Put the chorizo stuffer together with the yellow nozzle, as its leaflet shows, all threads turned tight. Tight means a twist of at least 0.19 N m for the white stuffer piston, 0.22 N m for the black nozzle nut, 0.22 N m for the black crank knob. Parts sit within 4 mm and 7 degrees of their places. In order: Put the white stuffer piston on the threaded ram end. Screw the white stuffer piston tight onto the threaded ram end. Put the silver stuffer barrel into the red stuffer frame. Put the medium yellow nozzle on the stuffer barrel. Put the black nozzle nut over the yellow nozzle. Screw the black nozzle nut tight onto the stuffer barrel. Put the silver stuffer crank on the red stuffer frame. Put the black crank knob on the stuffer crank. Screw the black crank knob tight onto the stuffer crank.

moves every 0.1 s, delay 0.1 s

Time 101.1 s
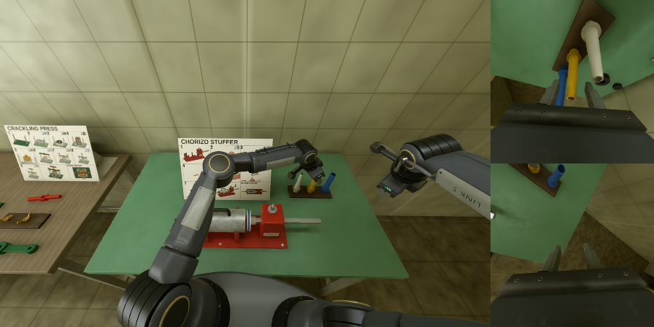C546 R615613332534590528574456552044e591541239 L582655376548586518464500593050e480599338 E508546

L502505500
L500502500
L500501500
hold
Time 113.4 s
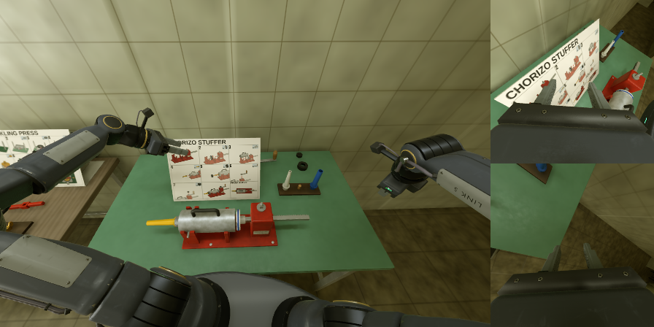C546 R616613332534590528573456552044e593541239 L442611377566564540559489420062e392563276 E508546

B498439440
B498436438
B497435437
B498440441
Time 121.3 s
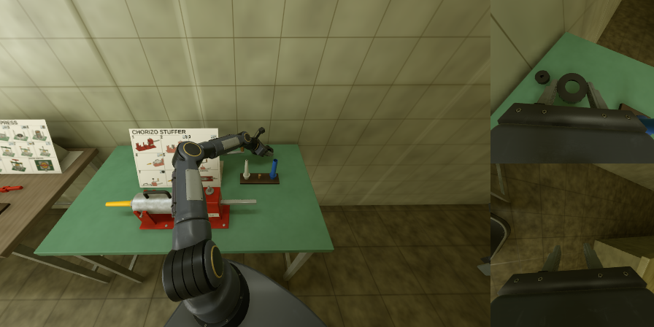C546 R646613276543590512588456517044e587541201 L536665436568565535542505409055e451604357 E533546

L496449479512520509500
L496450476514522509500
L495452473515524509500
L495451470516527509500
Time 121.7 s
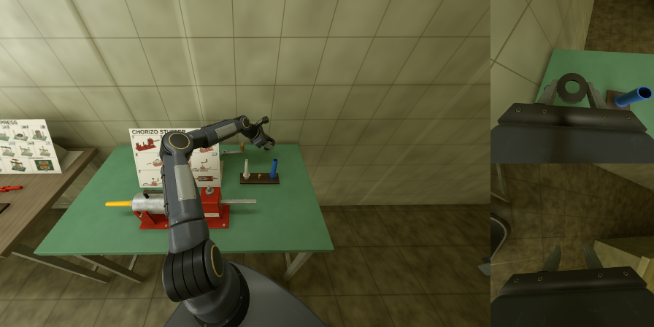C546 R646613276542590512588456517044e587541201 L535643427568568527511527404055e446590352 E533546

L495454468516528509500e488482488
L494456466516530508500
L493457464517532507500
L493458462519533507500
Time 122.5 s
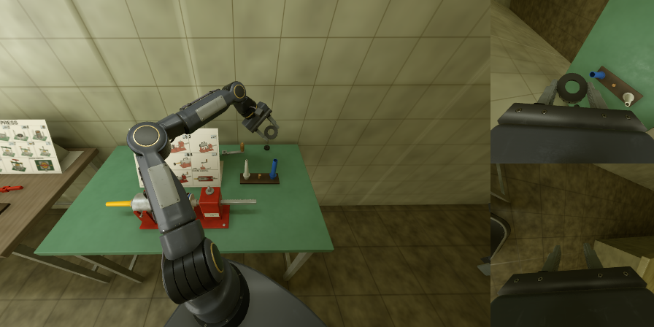C546 R646613276542590512588456517044e587541201 L529608397566575502431562463055e436575341 E533546

L495481474514529501500
L496486480512525500500
L497492487508517499500
hold
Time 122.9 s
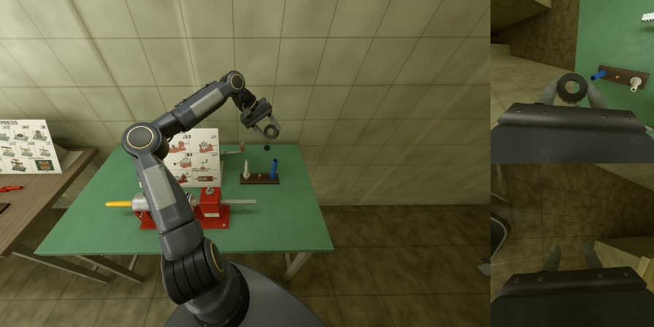C546 R646613276542590512588456517044e587541201 L527600387564577492424564506055e435575340 E533546

hold
L500499499500500500500
hold
B499502502
B496508507
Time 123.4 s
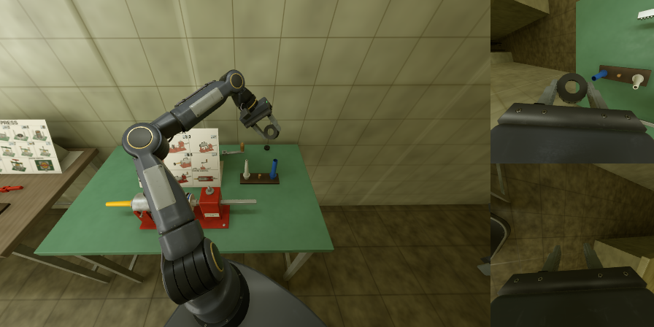C546 R646613276542590512588456517044e587541201 L527600387564577491424564509055e434575340 E533546

B491518515
B486528523
B481536530
B477543537
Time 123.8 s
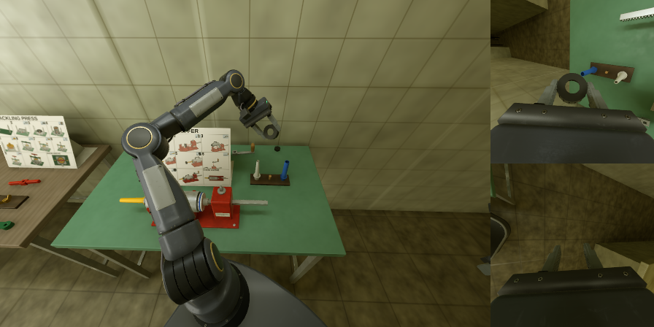C546 R646613277542590512588456517044e588541200 L527600387563577491424564509055e437575340 E533546

B473549542
B470553546
B468557549
B468558550
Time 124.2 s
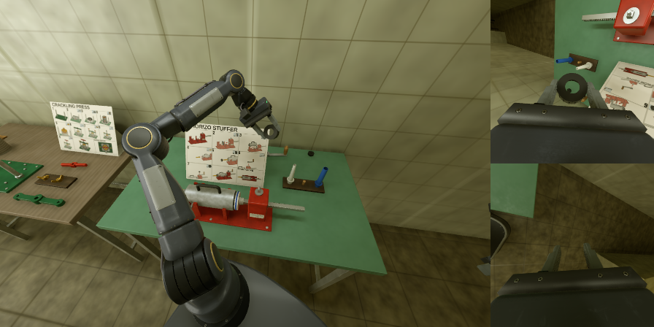C546 R646613276542590512588456517044e590541199 L527600386564577491424564509055e439575341 E533546

B468559551
B468558551
B470556548
B472552544
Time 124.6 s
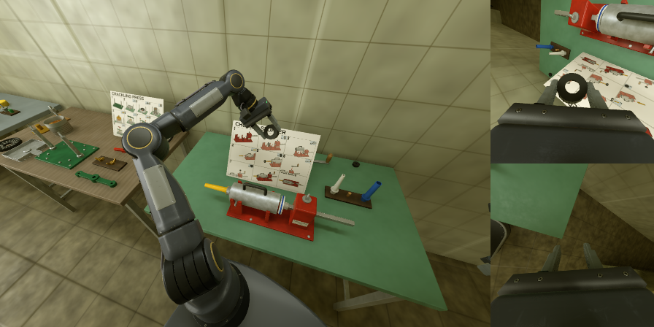C546 R646613276543590512588456517044e590541199 L527600386564576491424564509055e440575341 E533546

B475545539
B479538533
B484531527
B489523520
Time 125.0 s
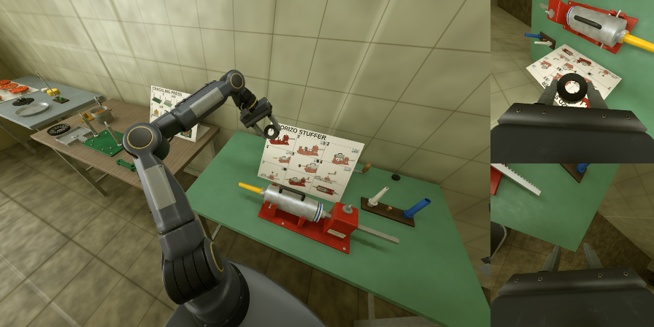C546 R647613276543590512588456517044e589541200 L528600387564576491424565509055e438575341 E533546

L501500499 B493513511
hold
hold
hold
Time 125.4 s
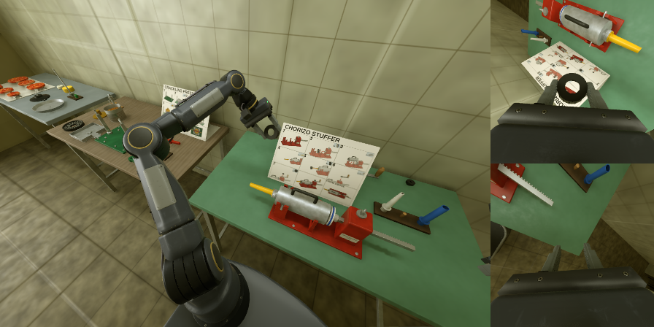C546 R647613276543590512588456517044e588541201 L528600387564576491424564509055e435575340 E533546

hold
hold
hold
hold
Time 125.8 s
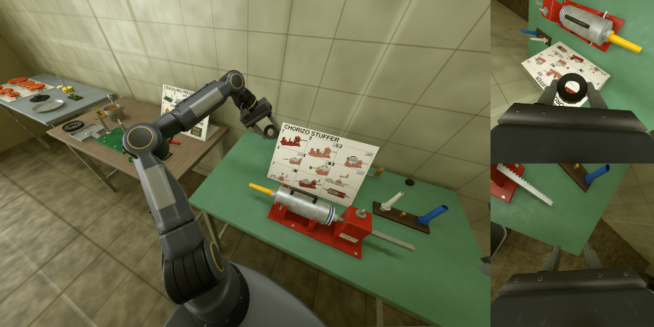C546 R646613276543590512588456517044e587541201 L527600387564577491424564509055e434575340 E533546

E494500
E473500
E442500
E411500
E393500
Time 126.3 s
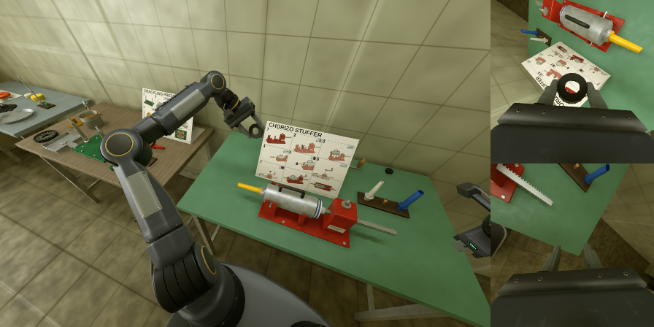C546 R639613296540590518585456529044e590541214 L505600389564577500423564499055e420575330 E525546

E395500
E419500
hold
hold
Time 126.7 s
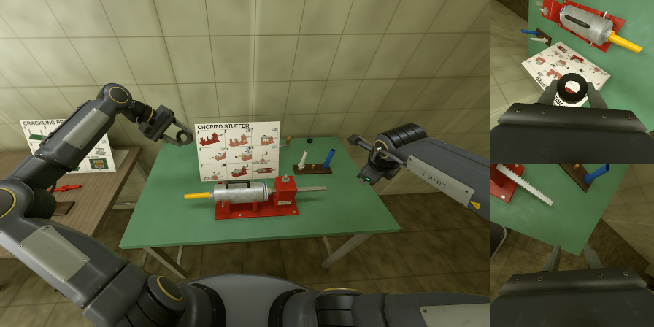C546 R600613346530590533566456561044e590541251 L441600377559577526431564468055e387575288 E501546

hold
hold
hold
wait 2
R486501499497495502496 L496510498504508502500
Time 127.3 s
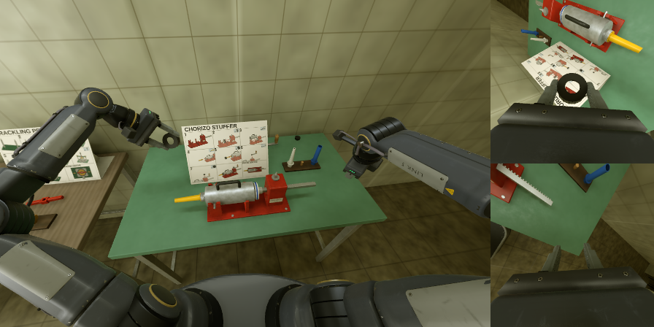C546 R595613351528590534563456564044e589541255 L435600374558577528432564465055e384575283 E498546

R471502500495490505500 L491523497508517504500
R457503502494486506500 L485535496510523504500
R450505502493485507500 L482541493512526505500
R445506502493485507500 L479545489514527505500e484537500
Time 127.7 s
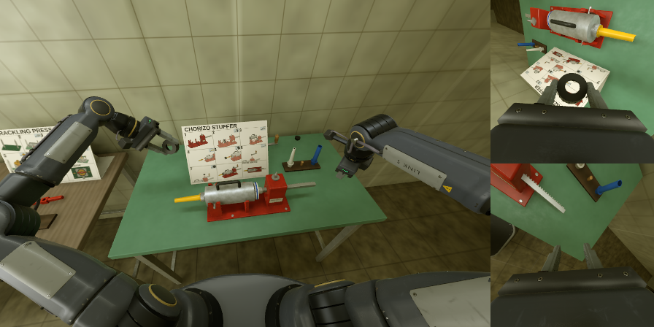C546 R584614351519593532557463574040e594544259 L431609373560577523424564487055e381582285 E498546

R445506503495485507500 L479545486514529504500e485539499
R443506503495485508500 L478545482515531503500e487538498
R444506503496486508500 L479543480516532503500e489536494
R444507503496486508500 L480542475518534502500e490535492
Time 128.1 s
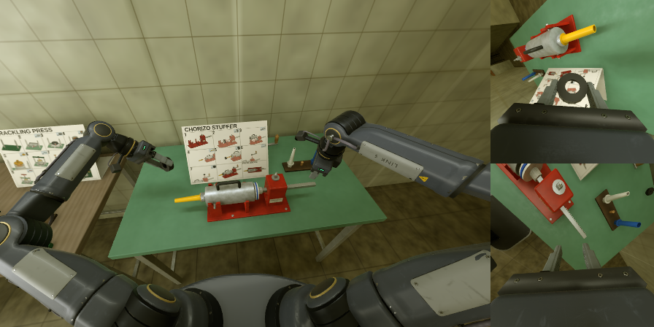C546 R560617353502597525541476588040e602552273 L422629368563576513425557533055e375598284 E498546

R445507503497485508500 L482540472519535500500e491534489
R445508503498485508500 L488537470518534499500e492534486
R444508502498486508500e492520542 L495533470518532499500e494531488
R443509502498485509500 L504531473516528498500
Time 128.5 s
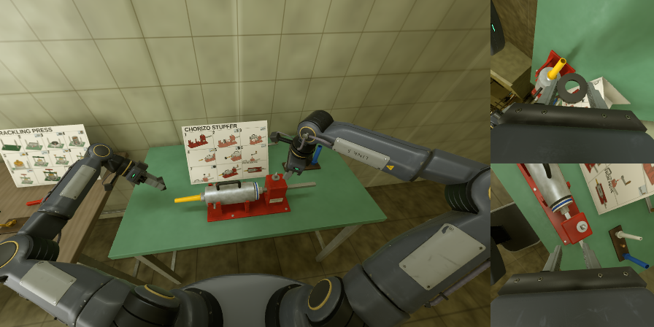C546 R536621355487597519524484596040e602560290 L414648357566575500453541578055e371614279 E498546

R445509503499485509500 L512526481512522498500
R445509504500485510500 L515518489508514499500
R446512503500486510500 L514513495504507499500
R448514502500486510500 L510507499501503499500
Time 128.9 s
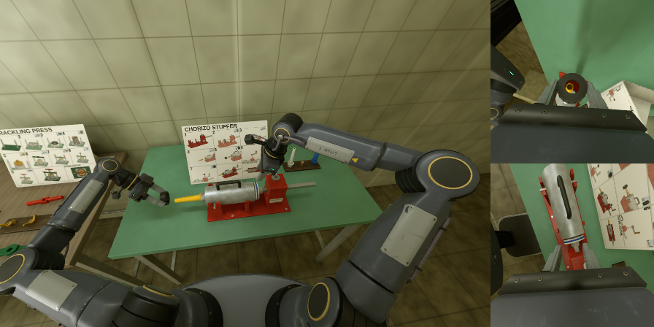C546 R511625356471595512503488599040e595569308 L418659348567574492484525595055e370623275 E498546

R454518502501486510500 L505502500500501500500
R468525502501491507500
R481529502
R489525501 L501499498
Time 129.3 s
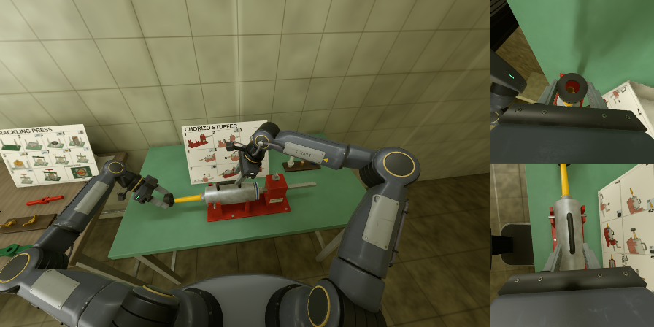C546 R491633357458591505486488598040e587579320 L420661348567574491487524596055e370624276 E498546

R493517500
R496510500 L501499499501501500500
hold
R501501499 L501499499500500500500
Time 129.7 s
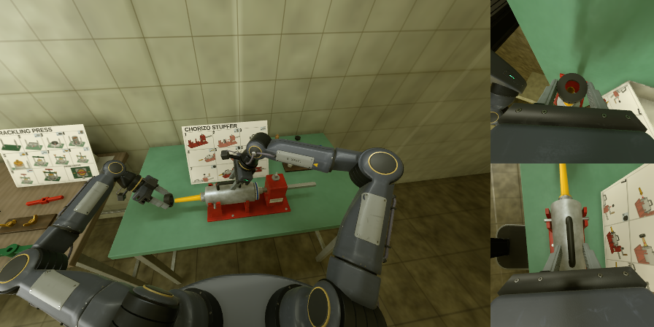C546 R487642358457590506486487598040e584583324 L420661348567574491487524596055e370624276 E498546

R501501499 L501499499
hold
hold
hold
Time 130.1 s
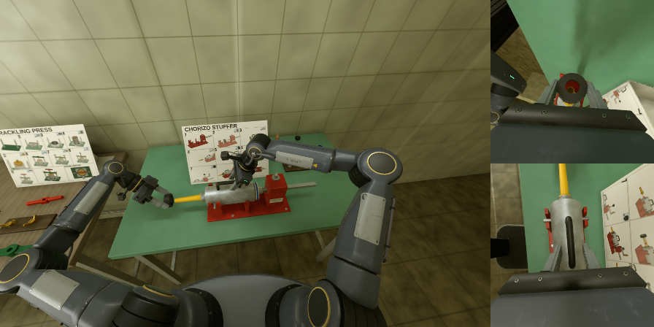C546 R487643358457590506486487598040e584583324 L420661348567574491487524596055e370624276 E498546

hold
hold
R502499499
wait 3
R501499498500500500460 L504500499
L507500499
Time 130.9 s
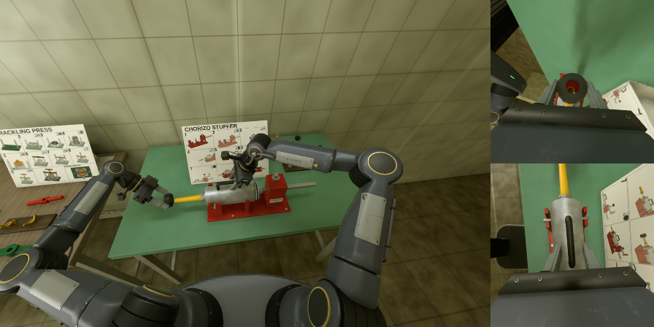C546 R487642358457590506486487598040e584583324 L420661348567574491487524596055e370624276 E498546

R501499498 L509501498
L510501499
L513500500e502505505
R501499499 L518499501
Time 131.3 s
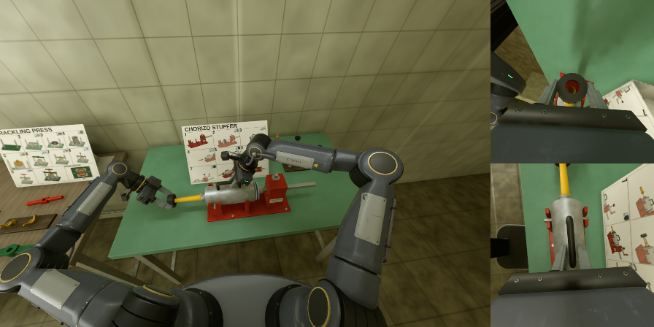C546 R487642358457590506486487598013e584583324 L424662348567574491487524596055e370624276 E498546

L523498502
L527498503
R501500499 L529498503
R501501499 L528498502e505503512
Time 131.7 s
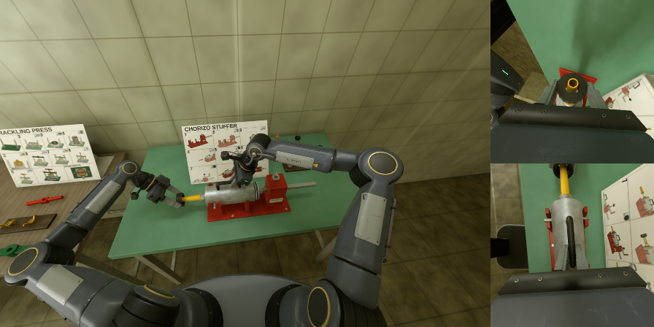C546 R487642358457590506486487598013e584583324 L434661349567574491487524596055e371625279 E498546

L524498502e505505511
L521499502
L516499502
L510499500
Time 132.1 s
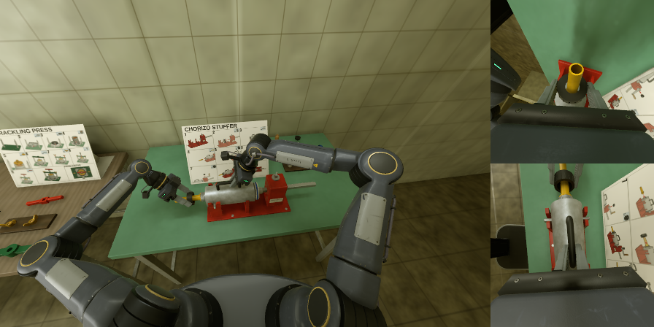C546 R487642358457590506486487598013e584583324 L444661351567574491487524596055e373626284 E498546

L506499500
hold
L502499499
L502499499
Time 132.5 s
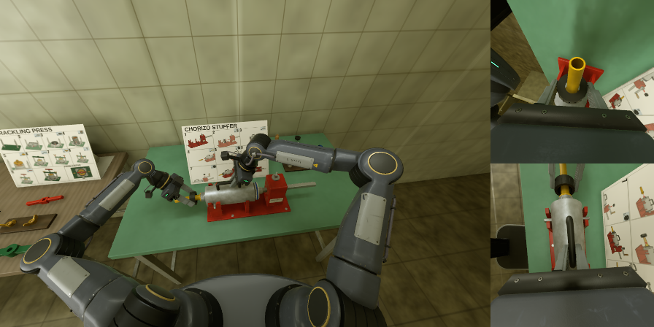C546 R487642358457590506486487598013e584583324 L446661351567574491487524596055e374626285 E498546

hold
hold
hold
L505498500
L509498500500501501500
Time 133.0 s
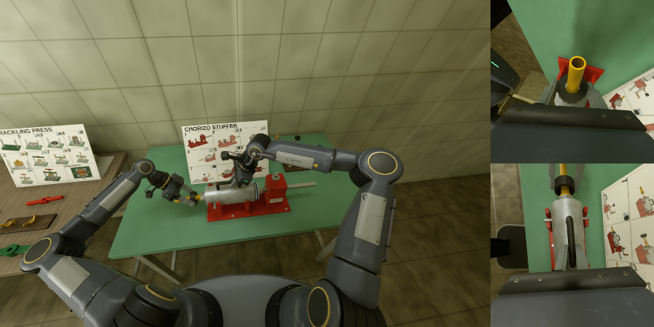C546 R487642358457590506486487598013e584583324 L447661351567574491487524596055e374626285 E498546

L510498500
L508498500500500501500
L507499500
L506499500
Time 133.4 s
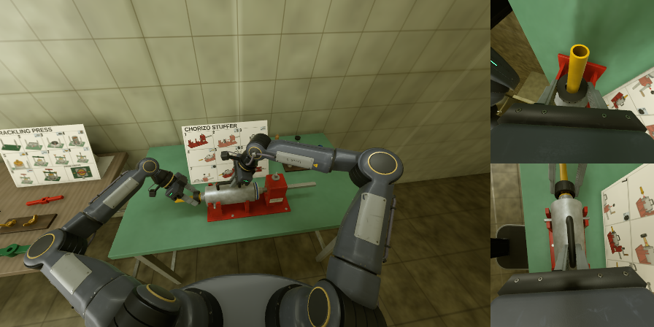C546 R487642358457590506486487598013e584583324 L450661352566574490487524596055e375625288 E498546

L506499500
L505499500
L503499499
hold
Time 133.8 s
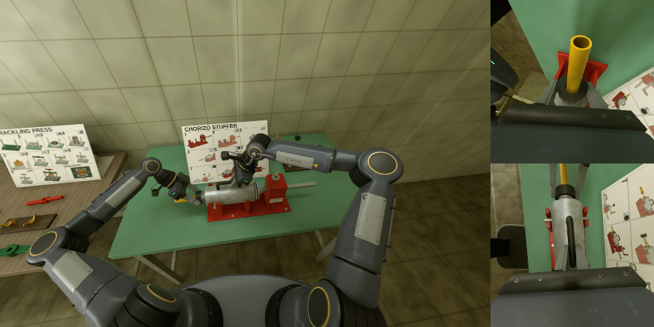C546 R487642358457590506486487598013e584583324 L452661352566574490487524596055e375625289 E498546

L501499499
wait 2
L502499499
L503499499
L504499500
L505499500502500500500
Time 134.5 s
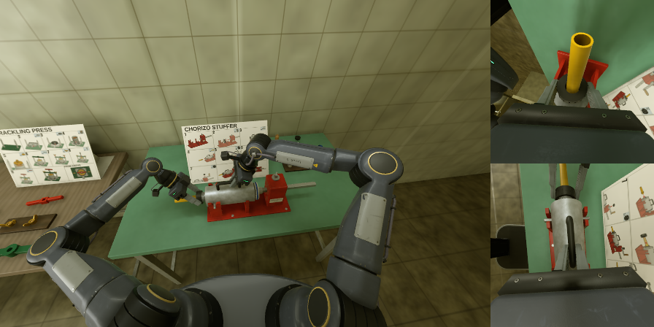C546 R487642358457590506486487598013e584583324 L453661352566575491487524596055e376624289 E498546

L504499500510500501500e497504493
L503499500519501502500e493505484
L503499500523501503500
L503499500523501503500
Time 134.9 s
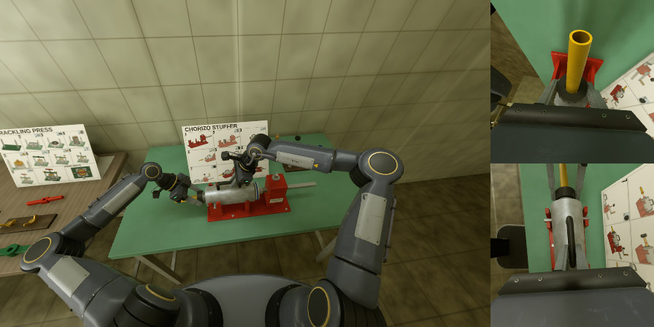C546 R487642358457590506486487598013e585583324 L453661353564577505486505599055e374626286 E498546

L503499500522501503500e493508479
L503499500523501503500
L503499500523501503500
L503499500521501503500e496513479
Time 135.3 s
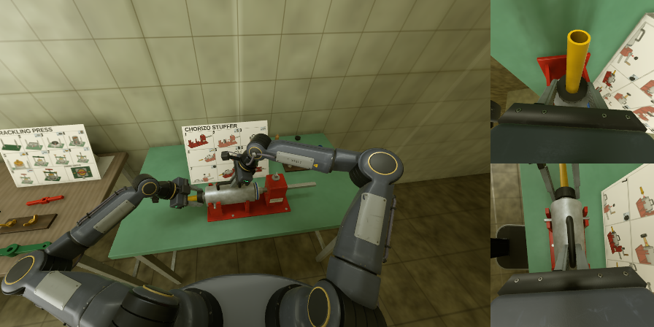C546 R487642358457590506486487598013e585583324 L453661353560574531487471595055e370628276 E498546

L503499499513501502500
L503499499
L503499499502501500500
hold
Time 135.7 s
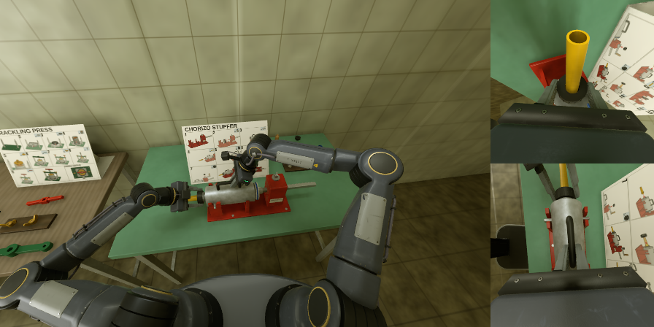C546 R487642358457590506486487598013e584583324 L453661354559569542488457589055e369631269 E498546

hold
L503499499501501500517
hold
hold
hold
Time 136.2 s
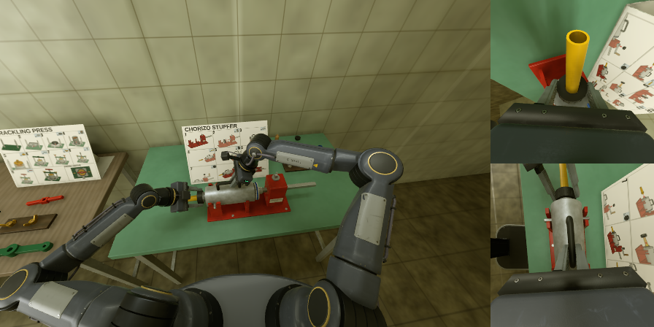C546 R487642358457590506486487598013e584583324 L453661354559569543488455589059e369631269 E498546

hold
hold
L501500499499500501500
L501500499494499504500
L501501499488497508500
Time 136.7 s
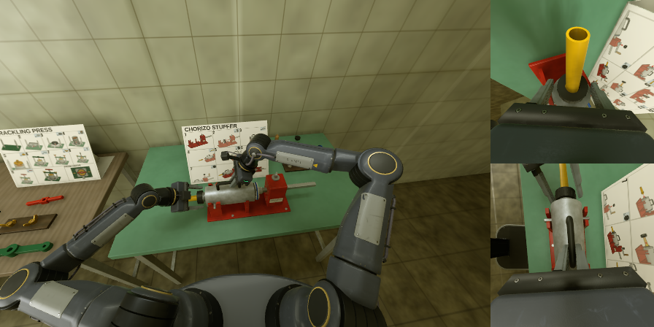C546 R487642358457590506486487598013e584583324 L454661354559569542489456589072e369631270 E498546

L501501499483496512500
L501500498480496514500e512463541
L500499498480496514500
L500499498481497513500
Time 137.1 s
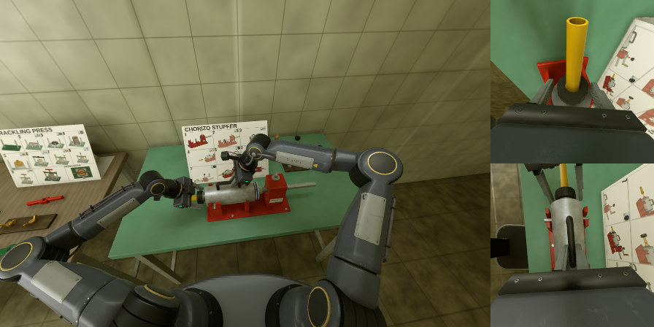C546 R487643358457590506486487598013e584583324 L454662353545585526489476596072e372618283 E498546

L500498498484497511500
L501498498488497509500
L500499498493499506500
hold
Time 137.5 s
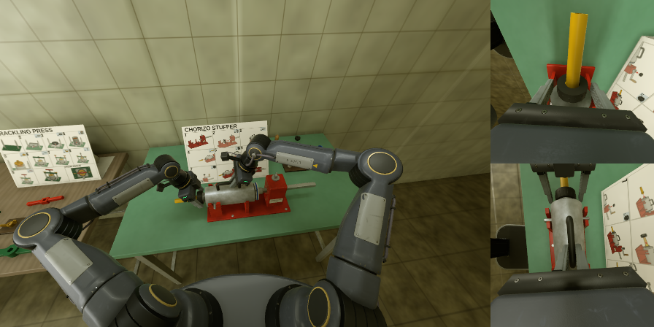C546 R487643358457590506486487598013e584583324 L454662353529595507487497599072e379607295 E498546

hold
hold
L501499499
L501499500500500500491
L502496503
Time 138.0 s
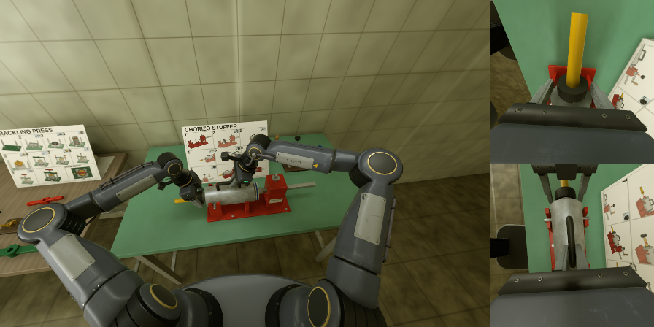C546 R487643358457590506486487598013e584583324 L454661353527596504487499599072e380606297 E498546

L503498506
L503515505e502512505
L502532500e499521502
L502526494e497516498
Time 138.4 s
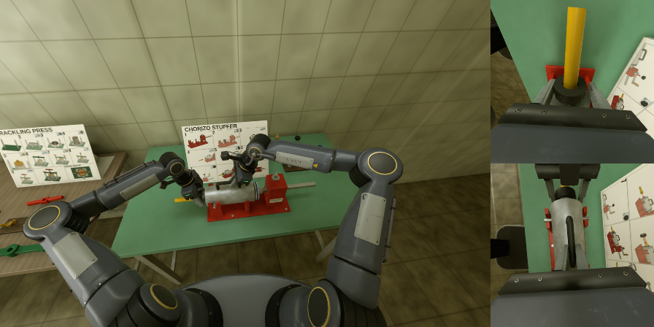C546 R487642358457590506487487598013e584583324 L454665354527596504487500599064e381607299 E498546

L503507488e496503495
L502481489e497491495
L501465496
L500473504
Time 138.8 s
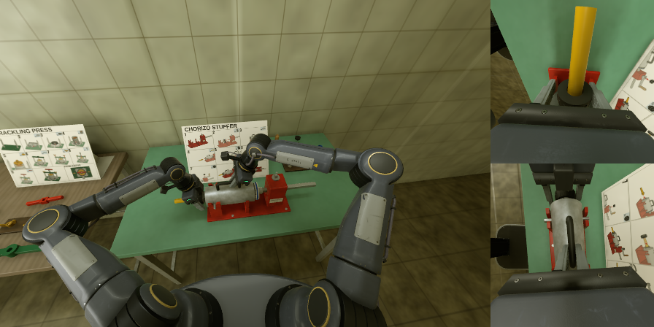C546 R487643357457590505486487598013e584583324 L455664351527596504487499599064e380610297 E498546

L499491510
L499518509
L500534503e500520503
L501526494e497516498
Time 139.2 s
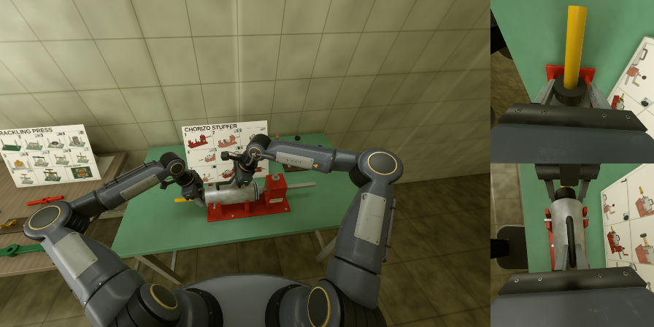C546 R487642358457590506487487598013e584583324 L455665354527596504487500599064e381607299 E498546

L502507488e495505494
L502481489e497491495
L501465496
L500472505500500500500
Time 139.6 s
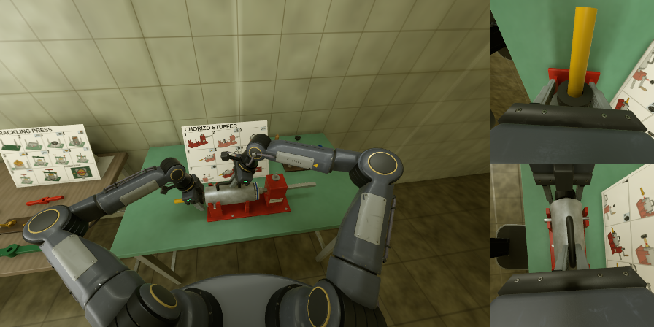C546 R487643357457590505486487598013e584584324 L455665351527596504487499599064e380610297 E498546

L499491510
L499518509
L500534503e500520503
L501527494e498516499
